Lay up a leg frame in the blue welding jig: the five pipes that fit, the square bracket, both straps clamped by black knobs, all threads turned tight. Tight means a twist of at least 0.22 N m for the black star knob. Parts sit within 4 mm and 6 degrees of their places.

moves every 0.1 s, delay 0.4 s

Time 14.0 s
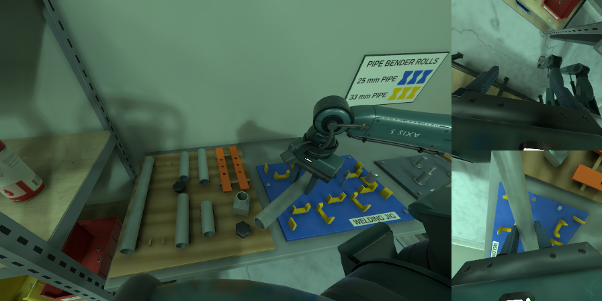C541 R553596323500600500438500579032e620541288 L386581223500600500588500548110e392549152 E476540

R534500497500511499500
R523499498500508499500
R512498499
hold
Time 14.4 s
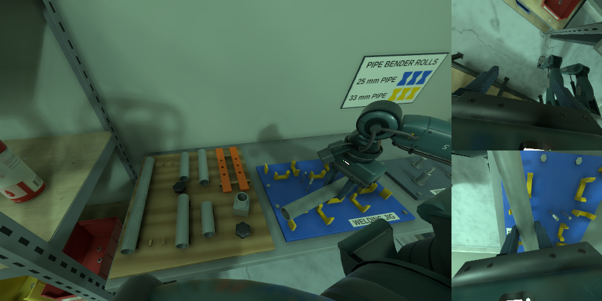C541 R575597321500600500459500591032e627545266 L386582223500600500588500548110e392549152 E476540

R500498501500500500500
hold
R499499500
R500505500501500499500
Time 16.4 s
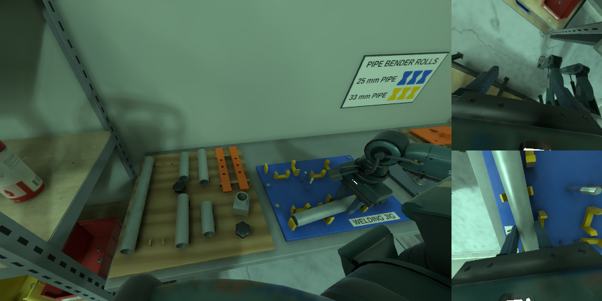C541 R586614320500600500470500595032e627544259 L386581223500600500588500548110e392549152 E476540

hold
R499500499
hold
R500498500
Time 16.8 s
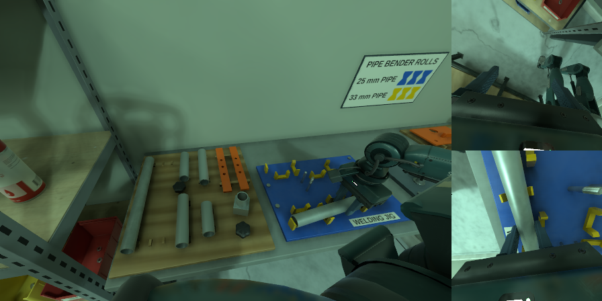C541 R586615320500600500470500595032e627544259 L386581223500600500588500548110e392550152 E476540

R501490500
R500479500e500503495
R495467499e499506498
R488460499500499500504
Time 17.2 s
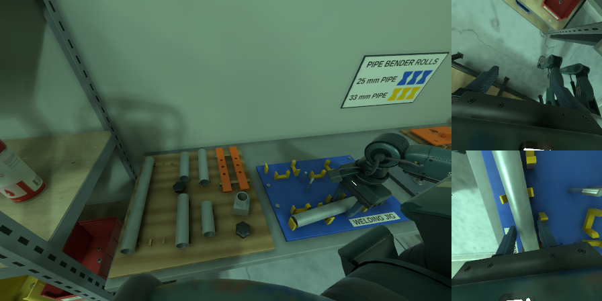C541 R586615320499600500470500595043e627544259 L386581223500600500588500548110e392549152 E476540

R476465498500493500500
R463476497500487500500
R453488497499483500500
R448496496499482500500
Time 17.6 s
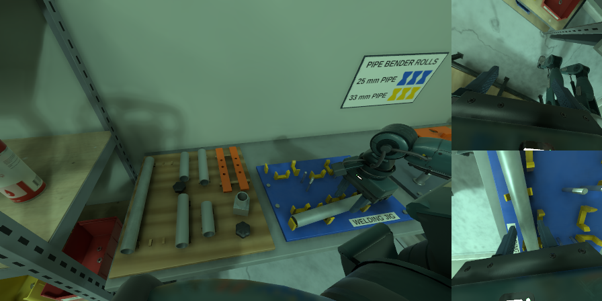C541 R585607320499600500470500595043e627545258 L386582223500600500588500548110e392550152 E476540

R446500495500483500500
R446500495500483500500
R446500496500483500500
R446500496500483501500
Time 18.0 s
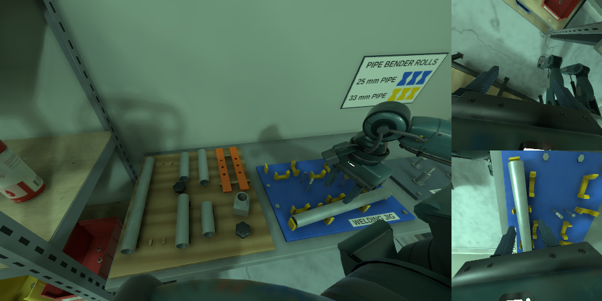C541 R571596319499600500456500590047e626544267 L387582223500600500588500548110e392550152 E476540

R446500495500483501500e463490555 Le500500499
R446500495500483501500
R446500496500483500500
R445501496500483500500
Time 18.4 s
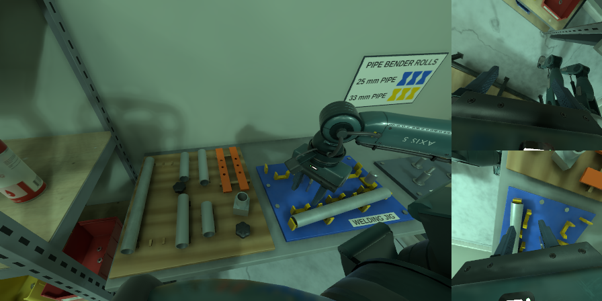C541 R548596318500600500435500576047e619540290 L387582223500600500588500548110e392550152 E476540

R445500496500483501500
R445500496500483501500
R446500496500483501500e443495526
R445500496500483501500e440494520
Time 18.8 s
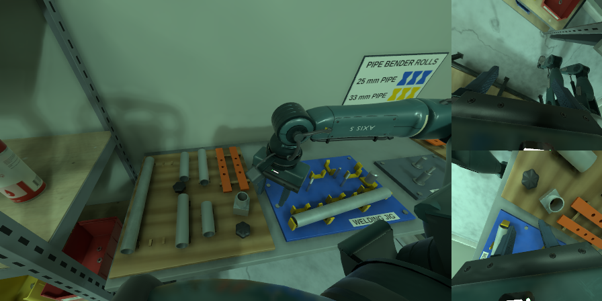C541 R526596316500600500418500558047e601536313 L387581223500600500588500548110e392549152 E476540

R446500496500483501500
R446500496500483500500
R445499496501483500500
R445500496501483501500
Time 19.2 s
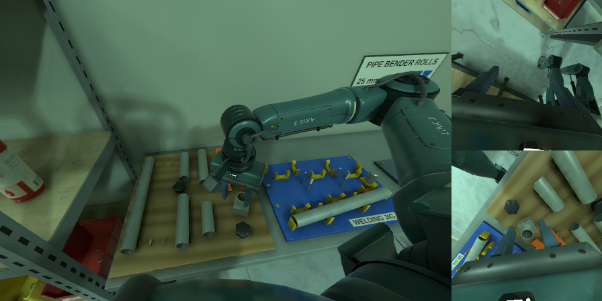C541 R503596314500600499407500536047e577535327 L386582223500600500588500548110e392549152 E476540

R446501496500483501500
R446502496500483501500
R446504497500486501500
R447507497500489501500
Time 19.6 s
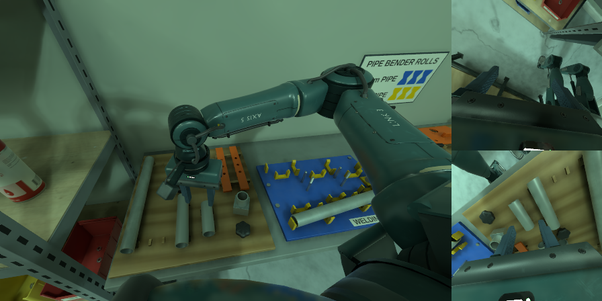C541 R480595312500600500401500512047e553533332 L386581223500600500588500548110e392549152 E476540

R451509497
R456511497501498500500
R466509499
R476508500
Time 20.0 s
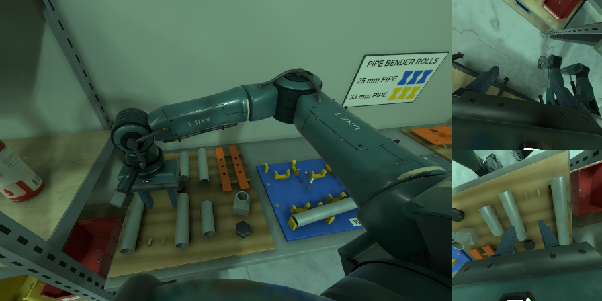C541 R457596310500600499401500489047e531535329 L387581223500600500588500548110e392549152 E476540

R488504501
hold
hold
hold
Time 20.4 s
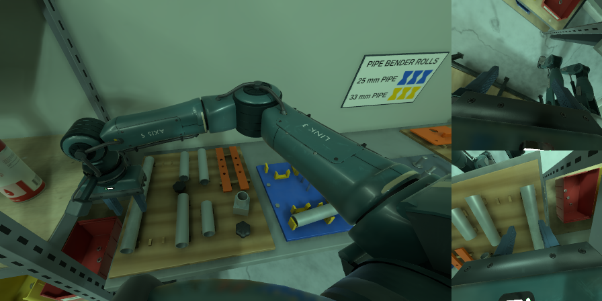C541 R439600308500600500401500483047e513538323 L387581223500600500588500548110e392549152 E476540

hold
R499503509
R498505519
R496508529
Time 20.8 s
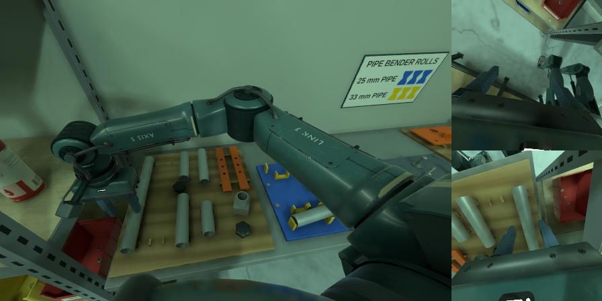C541 R436601308500600500401500484047e510539321 L387581223500600500588500548110e392549152 E476540

R495509536
R494512537
R495514535
R496519525
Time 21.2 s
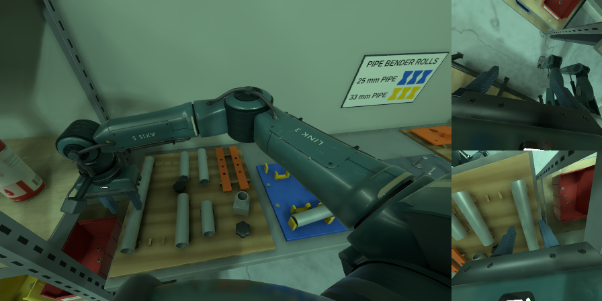C541 R436602312500600500401500484047e510540321 L387581223500600500588500548110e392549152 E476540

R498522515
R499522506
R500518502
R500511500
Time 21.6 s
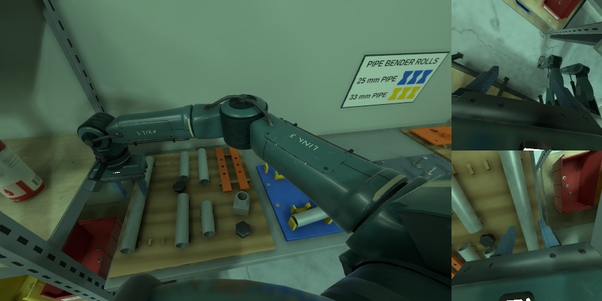C541 R433607327500600499401500484047e508543320 L387581223500600500588500548110e392549152 E476540

hold
hold
R499499500500500500476
hold
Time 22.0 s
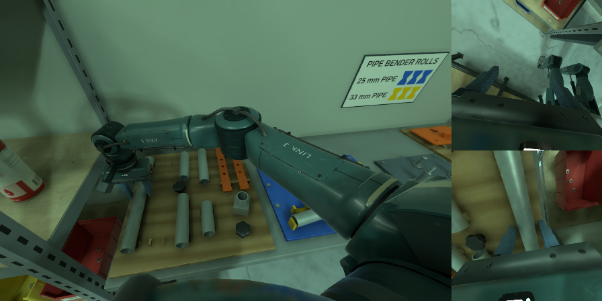C541 R433615331500600500401500484047e506548318 L387581223500600500588500548110e392549152 E476540

R500500500
hold
hold
hold
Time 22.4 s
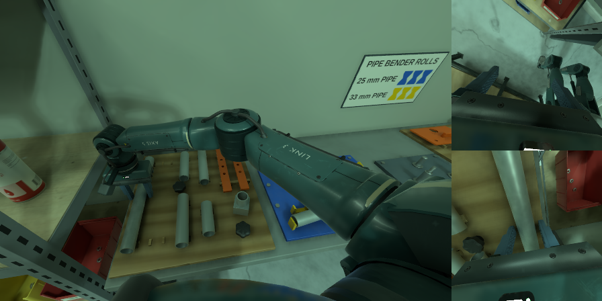C541 R433616331500600500401500484046e506549318 L387581223500600500588500548110e392549152 E476540

R500499500
R500493500
R500485500
R500476500
R500472500
R499475500
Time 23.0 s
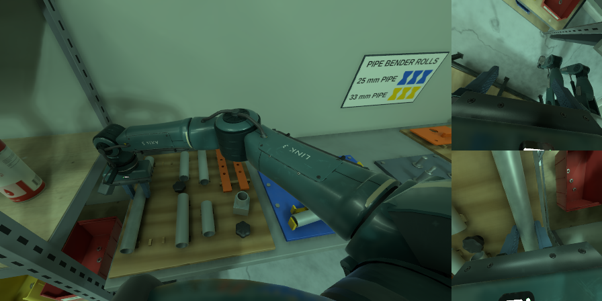C541 R433616331500600500401500484032e506549318 L387581223500600500588500548110e392549152 E476540

R500481500
R500489500
hold
hold
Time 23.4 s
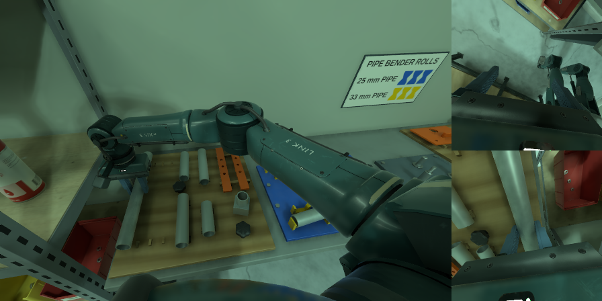C541 R433609331500600500401500484032e507545319 L387581223500600500588500548110e392549152 E476540

R507491501
R516483503
R527476506500502500500
R536477507500504500500
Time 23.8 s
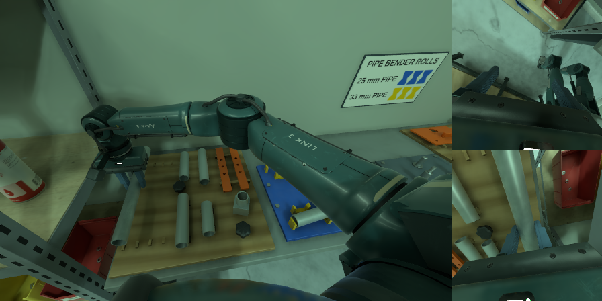C541 R433604331500600500401500484032e507542319 L387581223500600500588500548110e392549152 E476540

R543481509500510500500e544486519
R548488509500516500500e548488517 Le500499501
R551494510499519500500e549493514
R554499510499519499500e553496510
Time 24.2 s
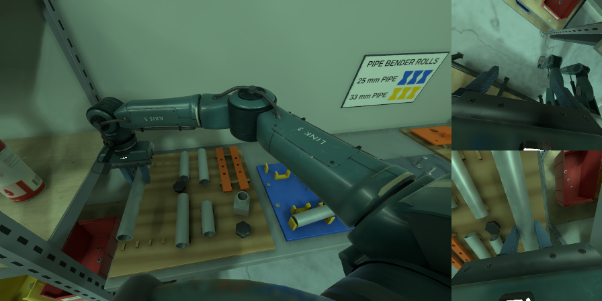C541 R439599332500600500401500485032e514539323 L387581223500600500588500548110e392549152 E476540

R554499511500519499500
R554500511500519500500
R553499511500519500500
R553500511499519500500
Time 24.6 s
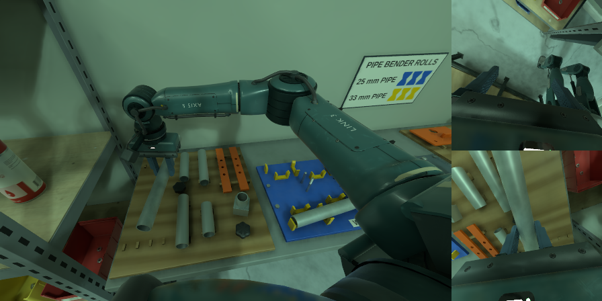C541 R458595336499600500400499504032e534535330 L387582223500600499588500548110e392550152 E476540

R553500511500518499500
R553499511500518499500
R553499510500519500500
R553499510500519500500e547498483
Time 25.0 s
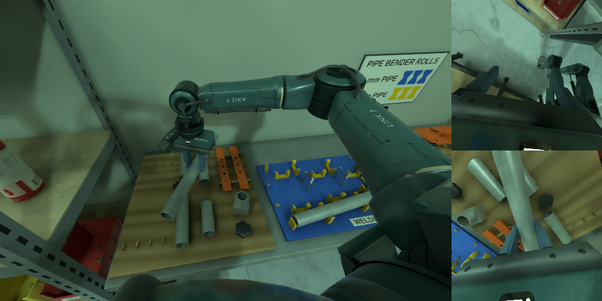C541 R480594341499600500405499532032e555534331 L387581223500600500588500548110e392550152 E476540

R553499511500519500500
R552499511500519500500
R553500510500519499500
R553500510500518499500
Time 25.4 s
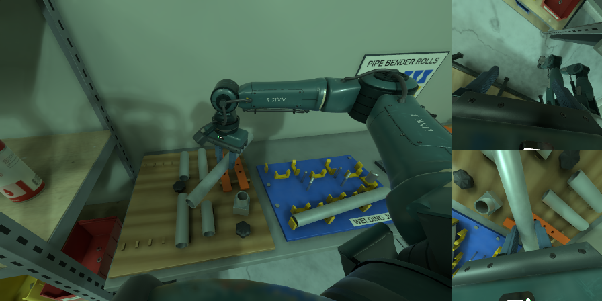C541 R502595345500600500417500556032e576535327 L387581223500600500588500548110e392550152 E476540

R552499511500518500500
R553499511500519500500
R553499511500519500500
R553499511500519499500
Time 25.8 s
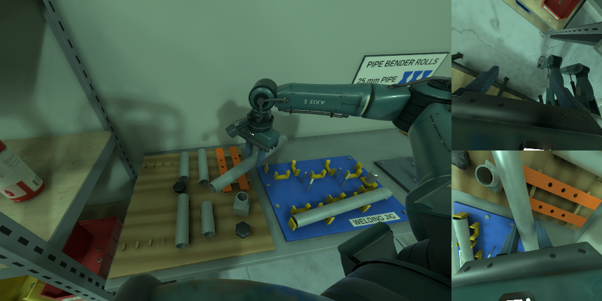C541 R524596350500600500436500577032e593536318 L386581223500600500588500548110e392550152 E476540

R552499511500519499500
R551499511500519500500
R549499510500517500500
R544499509500515500500
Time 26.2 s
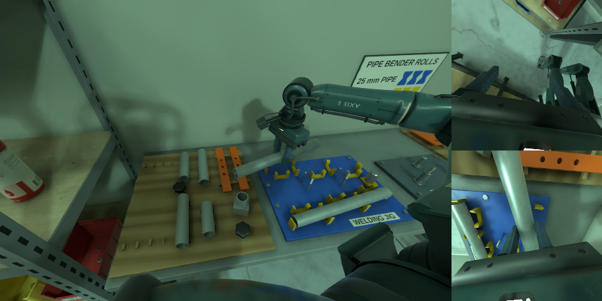C541 R547597354500600500459500591032e606538307 L386581223500600500588500548110e392550152 E476540

R534499507500512499500
R523498505500509499500
R512498503
hold
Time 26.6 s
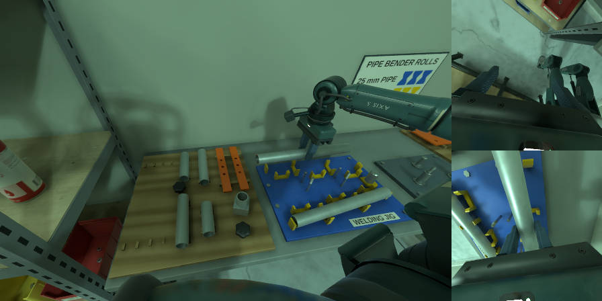C541 R568597359499600500484500599032e614540298 L386581223500600500588500548110e392550152 E476540

hold
hold
hold
hold
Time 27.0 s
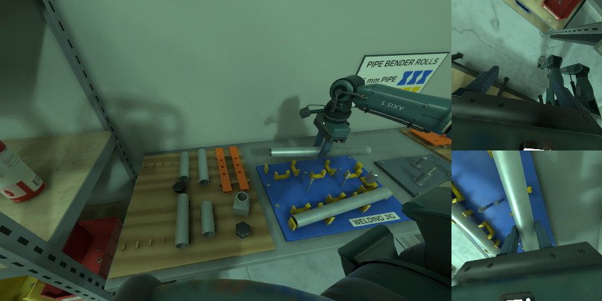C541 R579597361500600500498500600032e616540295 L386581223500600500588500548110e392550152 E476540

R499497499
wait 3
R501505500501500499500
R502513500501500497500
R503519499500500495500
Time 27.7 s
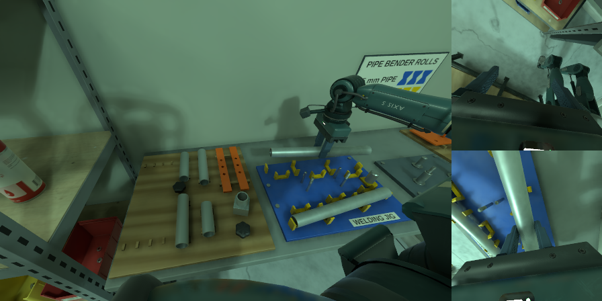C541 R579597361500600500497500600032e616540295 L386581223500600500588500548110e392550152 E476540

R502521499501500495500
R501518499
R500514499
R497509500
R494508500
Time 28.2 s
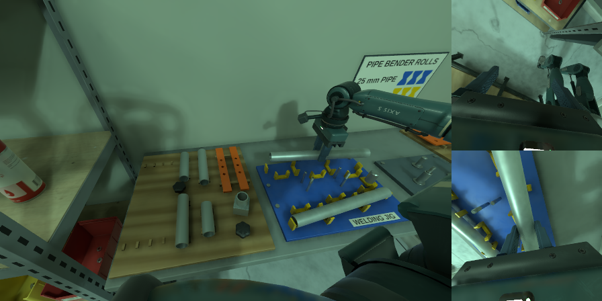C541 R580602361504600501497500600032e616540296 L386581223500600500588500548110e392550152 E476540

R495507500500500502500
R498507499500500504500
R499507500500500505500
R499507500499500504500
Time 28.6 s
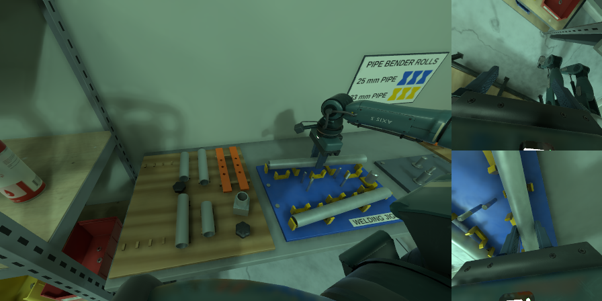C541 R580610361507600501498499600032e615541297 L386581223500600500588500548110e392550152 E476540

R500504500
R499501499500500501500
hold
hold
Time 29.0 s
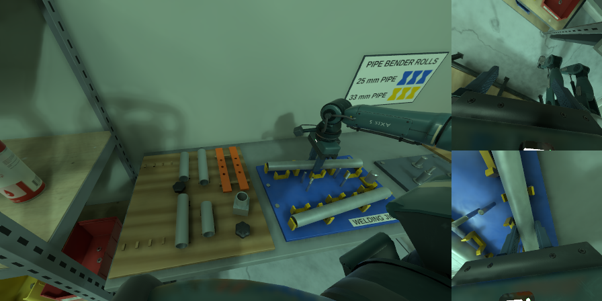C541 R579613361502600501498499600032e615542297 L386581223500600500588500548110e392550152 E476540

R499501500500500500511
hold
hold
R501500499
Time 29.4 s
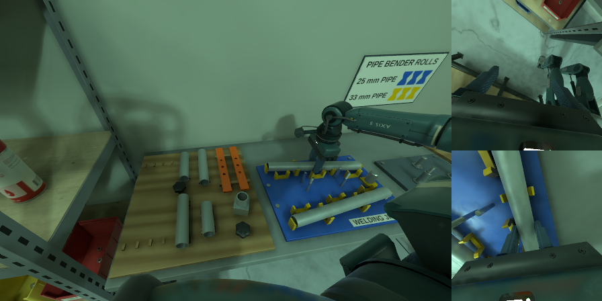C541 R579615361500600501498499600032e615542297 L386581223500600500588500548110e392550152 E476540

R501498499
R500489499
R499478500
R494466500
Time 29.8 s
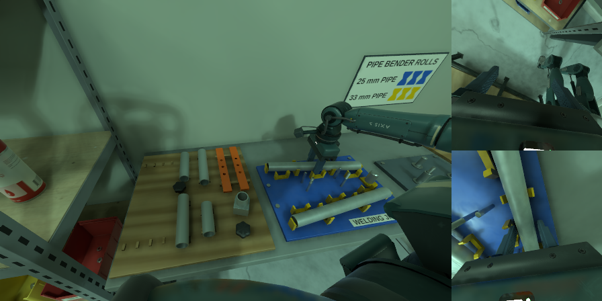C541 R579615361500600501498499600043e615542297 L387581223500600500588500548110e392550152 E476540

R488459500500501500505
R481466500499507500500e495492507 Le500500499
R474478501499515500500
R467489501500519500500
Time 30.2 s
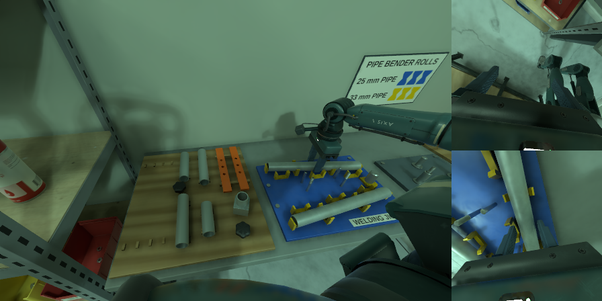C541 R579611361500600501498499600043e616542296 L387581223500600500588500548110e392550152 E476540

R463496501500520500500
R460499501500519500500
R458500501499519500500
R458500501500520500500
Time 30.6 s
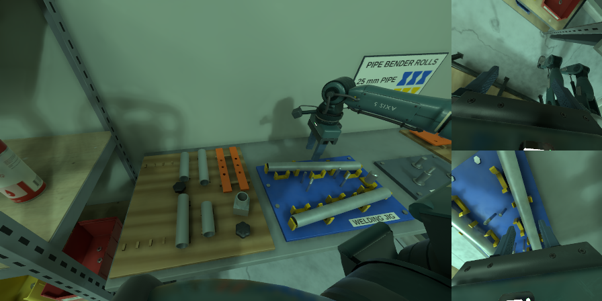C541 R571597361500600501508499600048e614539298 L386582223500600500588500548110e392550152 E476540

R458500501500520500500
R458500501500520501500e476494521
R458500501500520501500
R458499502500520500500
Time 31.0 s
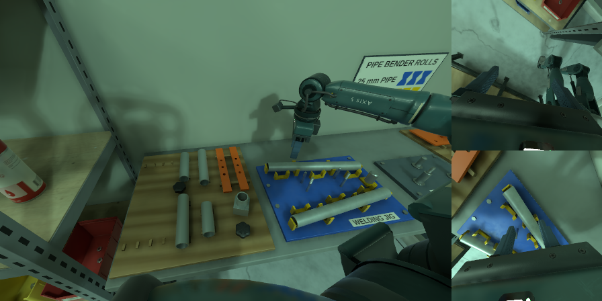C541 R555596361500600500535500594048e607538307 L387582223500600500588500548110e392550152 E476540

R459500501500520500500
R458500501500520500500
R458500501500520500500
R458500501500519500500
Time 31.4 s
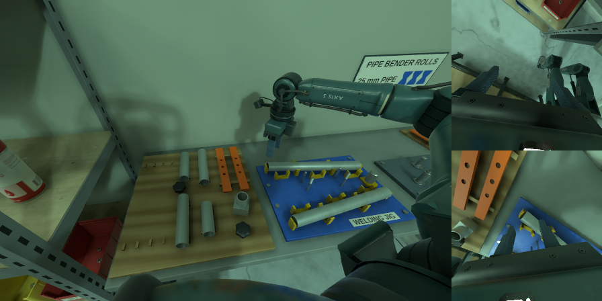C541 R537596362500600500560500580048e597536316 L387581223500600500588500548110e392550152 E476540

R458500501500519500500
R458500501500519501500
R458501501500520501500
R459503502500520500500
